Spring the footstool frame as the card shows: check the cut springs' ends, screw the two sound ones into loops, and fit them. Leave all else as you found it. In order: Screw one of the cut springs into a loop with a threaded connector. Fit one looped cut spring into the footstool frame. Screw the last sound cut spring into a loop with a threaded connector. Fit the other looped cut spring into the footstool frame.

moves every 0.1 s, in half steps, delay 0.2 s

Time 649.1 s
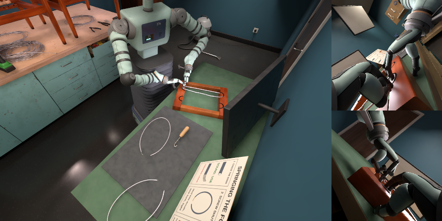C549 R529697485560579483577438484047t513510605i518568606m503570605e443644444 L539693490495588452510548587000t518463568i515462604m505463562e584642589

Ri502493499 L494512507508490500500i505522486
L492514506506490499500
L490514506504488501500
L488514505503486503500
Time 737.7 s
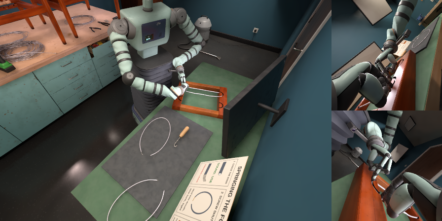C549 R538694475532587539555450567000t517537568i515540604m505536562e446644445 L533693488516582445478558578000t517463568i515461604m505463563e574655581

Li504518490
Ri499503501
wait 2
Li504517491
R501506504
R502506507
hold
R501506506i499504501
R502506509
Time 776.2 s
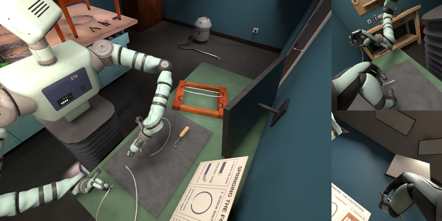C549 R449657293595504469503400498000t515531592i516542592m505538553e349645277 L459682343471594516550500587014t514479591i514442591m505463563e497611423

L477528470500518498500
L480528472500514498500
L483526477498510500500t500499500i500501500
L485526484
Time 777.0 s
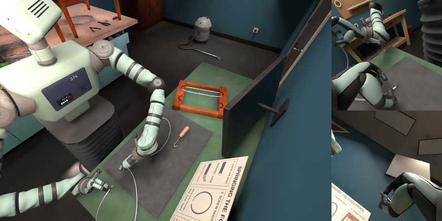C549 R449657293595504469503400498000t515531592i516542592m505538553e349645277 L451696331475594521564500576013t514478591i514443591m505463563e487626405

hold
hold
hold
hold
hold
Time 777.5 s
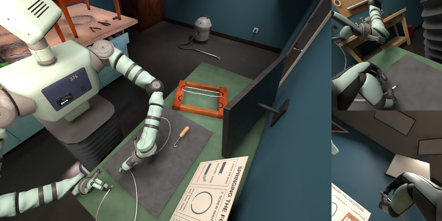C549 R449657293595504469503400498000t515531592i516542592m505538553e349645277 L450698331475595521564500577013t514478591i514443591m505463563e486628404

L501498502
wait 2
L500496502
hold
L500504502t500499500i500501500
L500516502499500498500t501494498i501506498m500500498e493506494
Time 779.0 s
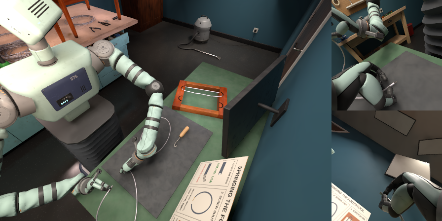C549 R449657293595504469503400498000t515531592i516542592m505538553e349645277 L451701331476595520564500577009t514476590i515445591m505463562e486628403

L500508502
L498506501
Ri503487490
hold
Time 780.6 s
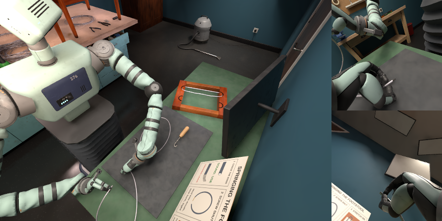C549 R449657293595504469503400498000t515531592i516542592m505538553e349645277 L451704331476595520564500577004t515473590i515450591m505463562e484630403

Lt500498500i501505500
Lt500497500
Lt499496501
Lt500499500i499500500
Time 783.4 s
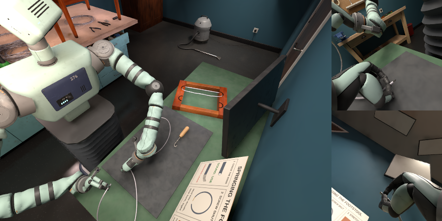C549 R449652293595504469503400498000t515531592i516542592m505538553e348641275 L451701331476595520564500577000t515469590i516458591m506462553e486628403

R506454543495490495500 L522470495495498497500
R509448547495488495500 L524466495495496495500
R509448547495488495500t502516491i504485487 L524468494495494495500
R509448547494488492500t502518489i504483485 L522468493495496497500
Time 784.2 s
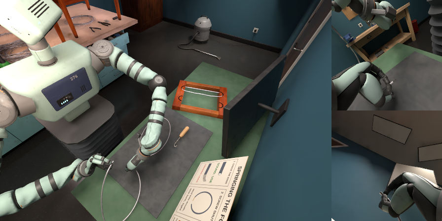C549 R452634309598495481496400504000t515531592i516542592m505538553e353640274 L459690327480597513560502580000t515469590i516458591m506462553e489622406

R509448547494488492500t504524483i506479479 L522468493497496497500
R507448547496488493500t503522485i505480481 L522470493497494497500e506478499
R508448545496488493500t502518489i504483485m500500499 L522468493497494497500
R507446547496488493500t501513492i503487489 L520468493499496498500
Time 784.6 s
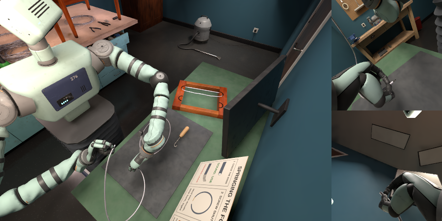C549 R455623320599490490490401507000t515532592i516542592m505538553e359638273 L465684325483598509558502582000t515469590i516458591m506462553e491618407

R507448547496490493500 L520468495499496498500
R507448547496490493500e543486500 L522468495497496495500
R507448547495490495500m500500501 L522468493495496495500
R509448547493488494500t501513493 L522466493495496497500
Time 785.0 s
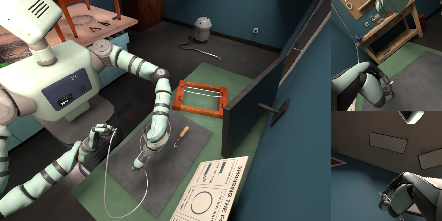C549 R456612330599484499484402509000t515531592i516542592m505538552e366638273 L470677323485599507555503584000t515469590i516458591m506462553e493613407

R508452545493488494500 L522468493493496494500
R505462540493486496500 L524474494488496491500
R502478533490484498500 L526478496482496488500
R498494524490484500500 L521484499479498487500
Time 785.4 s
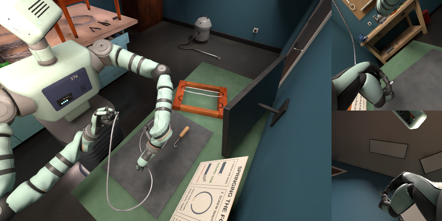C549 R459601340598480508479403512000t515531592i516542592m505538553e376634274 L476671321489599502553504585000t515469590i516458591m506462553e494609409

R497506514491488504500 L514490501477500484500
R498510508490490506500 L510494500477500484500
R498510508490492508500 L508496500477502484500
R499512506492492508500 L510496502477502484500e505506524
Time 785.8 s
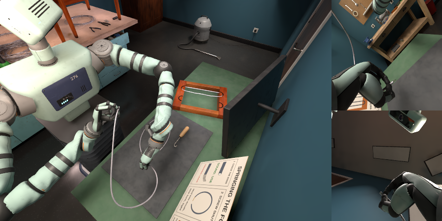C549 R459601345596482520479404517000t515531592i516542592m505538553e379629272 L481668320500599485552512584000t515469590i516458591m506462553e496609414

R498510508492492508500 L510494502477500484500
R498510508490492508500 L512494501477500484500
R498510510490490508500 L512494501477500484500
R498508510490490508500 L512492501479498485500
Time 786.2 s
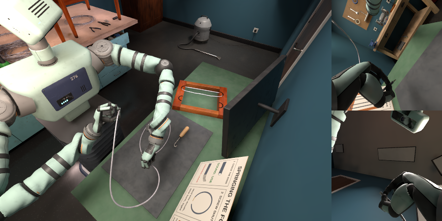C549 R459604347596490526484404522000t515531592i516542592m505538553e378625270 L484668319512594468555520581000t515469590i516458591m506462553e497609420

R498508508489490510500 L510492500479496485500
R498508508489490510500 L510494500478496482500
R498510508489490510500 L509492498478498482500
R500510508489492510500 L511492498480498483500t502487493i502511493
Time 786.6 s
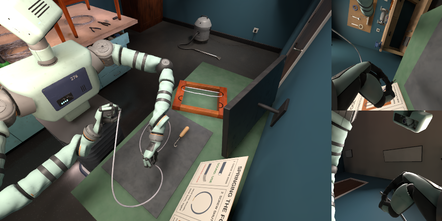C549 R459607348594499534488405529000t515531592i516542592m505538553e377620268 L487666319524585454557527578000t515469590i516458591m506462553e498611425

R501510506491492510500 L513492499478496482500t502485491i502513491
R499508506491492510500 L513490499478496482500t503483489i503515489
R498508508489492512500e505464495 L511490498478496482500t503481486i504516486
R500508508489492512500 L511490498478494482500t503479484i504518484
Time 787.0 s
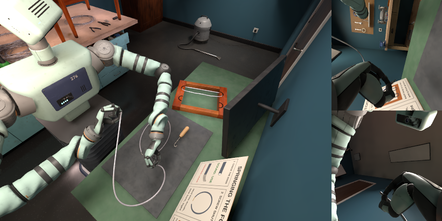C549 R459611350591508540493406535000t515531592i516542592m505538553e377615267 L491665318535573441559531574000t515469590i516458592m506462553e495622430

R501506506489492512500 L513490499478494482500t504477482i505519482
R501506506487494513500 L513490499480494483500i505519483
R502506507487494513500 L511490498480494483500
R503506505488494516500 L513488499478494482500
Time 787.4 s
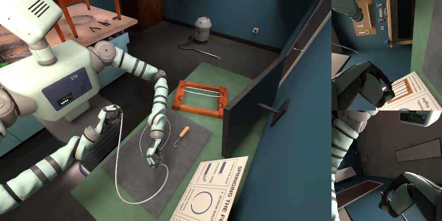C549 R459613351587520544499410543000t515531592i516542592m505538553e378608266 L494662317546557432561535571000t515469590i516458591m506462553e490635435

R503506505488496516500 L513488499478492482500
R502504507488498516500 L510488500480492483500
R502502507488498516500 L510486500480492481500
R502502507488498516500 L510484500480490483500
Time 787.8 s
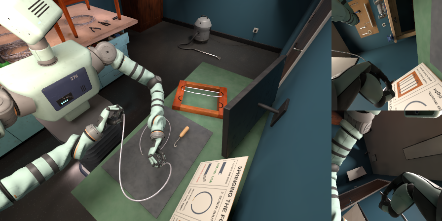C549 R460616352582536544509415552000t515531592i516542592m505538553e379599265 L498659316557537427563538568000t516468591i516458591m506462553e481648436

R504502507488500518500 L510484502480490483500
R506502508488502518500 L510484502480490483500
R509500506488502518500t502515491i504485487 L508482502478490482500
R509498506488502518500t502518489i504483485 L506482501480488483500
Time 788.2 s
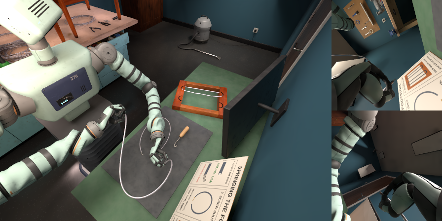C549 R461617353577548541518421558000t515531592i516542592m505538553e381593266 L501656316565520427563540567000t516468591i516458591m506462553e475654436

R509498506488502516500t503520487i505482482 L505484503481490485500
R503498505491502510500t503522485i505480480 L503488503488494491500
R500498502t504524483i506479478 Lt503479483i505518485
Rt503521486i505481481 L498496501t502482487i503515489m500500499
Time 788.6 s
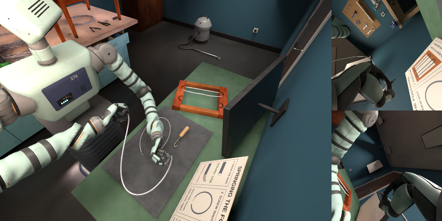C549 R463618354571560535528429565000t515531592i516542592m505538553e385581269 L503653316571501430563542565000t516468591i516458591m506462553e466661433

Rt502517490i504484486m500500499 Lt501486490i502511492m500499498
Rt501513493i503487489 Lt501489492i502509494m500500499
hold
L498496501
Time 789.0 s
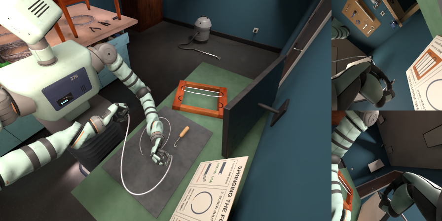C549 R463618354571561535529430565000t515531592i516542592m505538552e385579269 L503652316572500430563542565000t516469591i516458591m506462552e465662432

L496496501
hold
hold
hold
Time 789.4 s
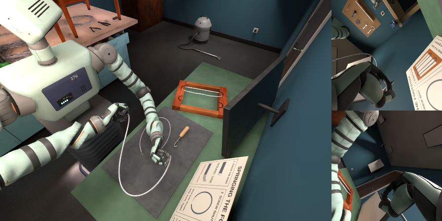C549 R463618354571561535529430565000t515531592i516542592m506538552e385579269 L502652316572500430563542565000t516469590i516458591m506462552e465662432

hold
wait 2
R497496503
R493496513500494500500
R480494530500482500500
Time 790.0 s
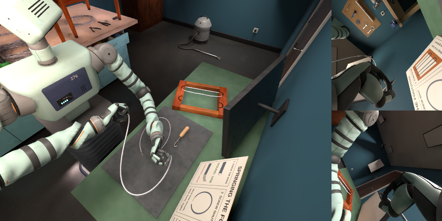C549 R463618354571561535529430565000t515531592i516542592m506538552e385579270 L502652316572500430563542565000t516469590i516458591m506462552e465662432

R466492547500472500500e507526498
R458494554500466500500t501514492i503486488m500500501e506544493
R458500547500466500500e502578490
R470504532500476500500t502517490i504484486e495608488
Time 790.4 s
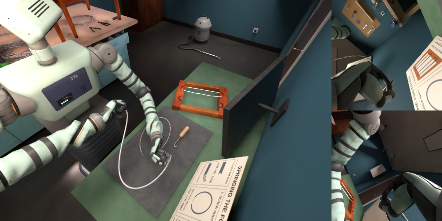C549 R459618360566561543521430568000t515531592i516542592m506538552e386582269 L502652316572500430563542565000t516469590i516458591m506462552e465662432

R487504513t503519488i505482483e489612493
R500504500502502500500t503521486i505481481e490578500
R511504488500512500500t504523484i506479479e485564501
R525502473500524498500t503522485i505480480e481572504
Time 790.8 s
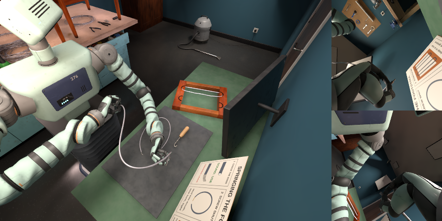C549 R453619366557562554509430571000t515531592i516542592m506538553e385601267 L502652316572501430563542565000t516469590i516458591m506462552e465662432

R535496457502532499500t504523484i506479479e476566505
R534492453500534500500t504525482i506478477e480550505
R526492461500528500500e486532505
R513494479500516500500
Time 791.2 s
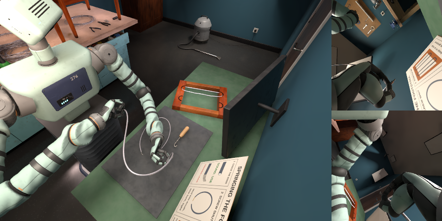C549 R459619360565561544520430568000t515532592i516542592m506538553e381615268 L502652316572500430563542565000t516469590i516458591m506462552e465662432

Rt504524482
Rt503520486i505481481m500500499
R498498501t502516490i504484486
Rt501512493i503487489
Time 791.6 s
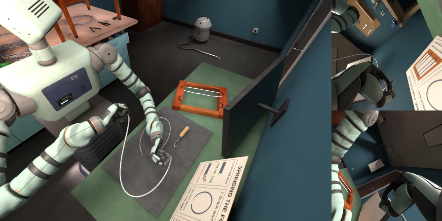C549 R463619354570562535529430565000t515532592i516542592m506538553e379620269 L502652316572500430563542565000t516469590i516458591m506462552e465662432

hold
hold
hold
hold
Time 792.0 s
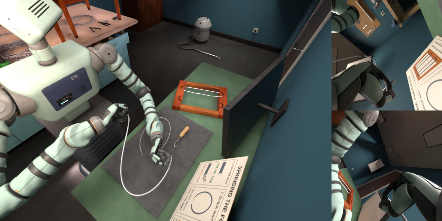C549 R463619354571562535529430565000t515531592i516542592m506538552e379620268 L502652316572500430563542565000t516469590i516458591m506462552e465662432

hold
hold
hold
hold
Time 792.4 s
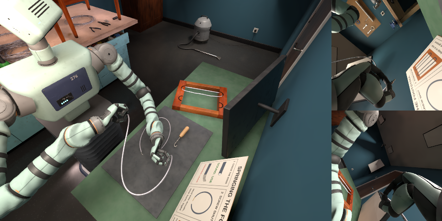C549 R463619354571562535529430565000t515531592i516542592m506538552e379620268 L502652316572500430563542565000t516469590i516458591m506462552e465662432

R503488505500504500500 L505492503494494490500
R507480506500506502500 L511486505490490483500
R509478506499508504500 L511484505488488483500
R511478507500508502500 L511482507488488481500
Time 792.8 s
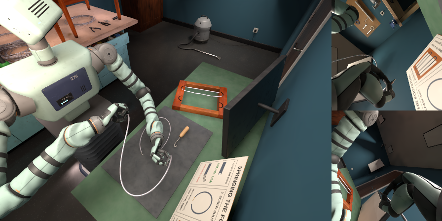C549 R463618354571562534530430565000t515531592i516542592m506538552e379620269 L503652316573497432563541566000t516469590i516458591m506462552e464663432

R511478507500508502500 L508482508488488481500
R509478504499510504500 L508482508488486483500
R509478504499510504500 L508480508488486483500
R509476504500512502500 L508478510488486483500
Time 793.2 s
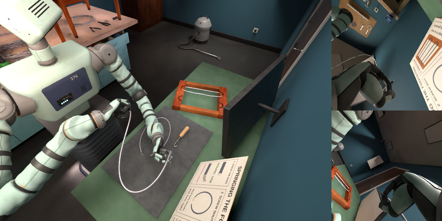C549 R466614355571564530535431563000t515531592i516542592m506538552e384620271 L506648318577481439563538568000t516469590i516458591m506462552e459666429

R512476503498512501500 L507478512488486483500
R512476503498512501500 L505478512486488482500
R510474502500514502500 L505478514485488484500
R508472500500514502500 L503476513485486484500
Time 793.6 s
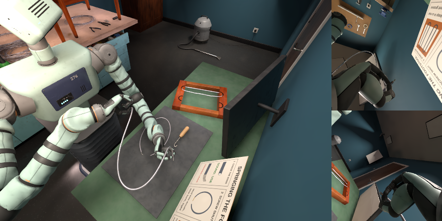C549 R469609355572566523542433561000t515531592i516542592m506538552e389619273 L508643320579465450561536571000t515469590i516458591m506462552e454668425

R508472500498514501500 L503476515485486484500
R509474498498516501500 L502476517485488484500
R509472498498516500500 L500474516483488484500
R509472498498516500500 L498474518483488484500
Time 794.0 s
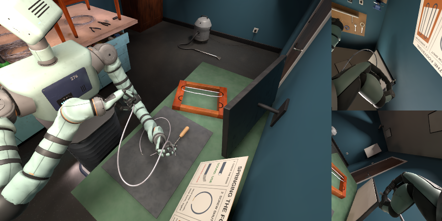C549 R471604354573567515550434556000t515531592i516542592m506538552e395617275 L509638323578450462558536573000t515469590i516458591m506462552e451668421

R509472496500518502500 L497474520483488486500
R509472496500520502500 L497474520483488486500
R508472494500520502500 L495474519483490486500
R508472492500520502500 L495474521481490487500
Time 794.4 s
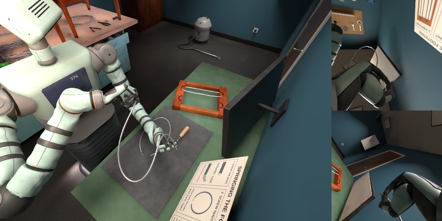C549 R474598353573568505557435550000t515531592i516542592m506538552e400613278 L509633328574437476556538573000t515469590i516458591m506462552e449669418

R508472492500520502500 L493474521478490489500
R507472489500520502500 L491476520478492489500
R507474489501520502500 L491476520478492490500
R507476489501520502500 L489478520477492492500
